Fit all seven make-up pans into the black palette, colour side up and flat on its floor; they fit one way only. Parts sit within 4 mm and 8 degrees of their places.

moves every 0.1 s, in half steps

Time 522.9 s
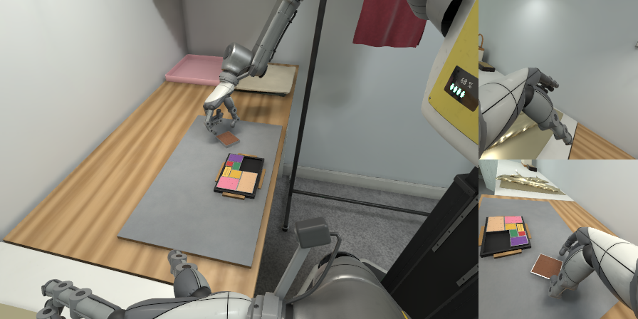C541 R487627432519594472417500444033t514517624i516585626m507547580r489544571e554516479 L469569284434539564575534557104t509510633i525388635m507387635r489387631e590608241

R516514478503498500500
R515516479
R513516483
R509514489
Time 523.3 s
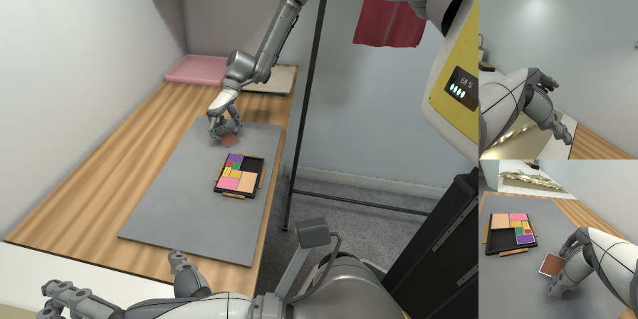C541 R490630429519594473418500443033t514517624i516585626m507547580r489544571e554519479 L469569284434539564575534557104t509510633i525388635m507387635r489387631e590608241

R507508493
R502504496
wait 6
Rt500501498i500498498
Rt501504498i501495498
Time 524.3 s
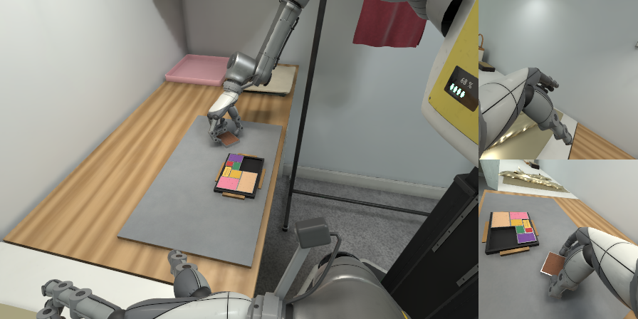C541 R490632428519594473418500443030t514519623i516583624m507547580r489544571e554521479 L469569284434539564575534557104t509510633i525388635m507387635r489387631e590608241

hold
Ri500496499
Rt500499501i500498499
Rt500503501i501495499m500500499r500500499
Rt500506500i501493498m500500496r500500497
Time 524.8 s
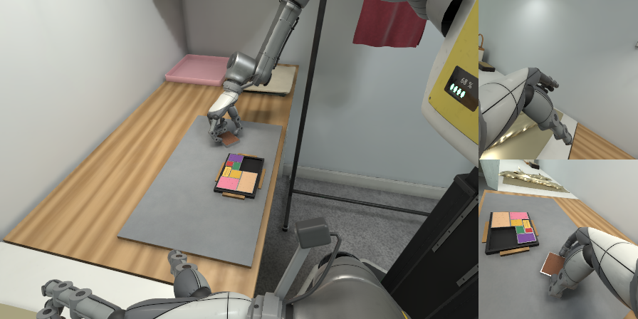C541 R490631428519594473418500443029t514519623i517581623m507547579r489544570e554521479 L469569284434539564575534557104t509510633i525388635m507387635r489387631e590608241

Rt500507500
R503498498t500507499m500500497r500500497
R503488498t500507498m500500497r500500497
R505478496500502500500t500507498m500500497r500500497
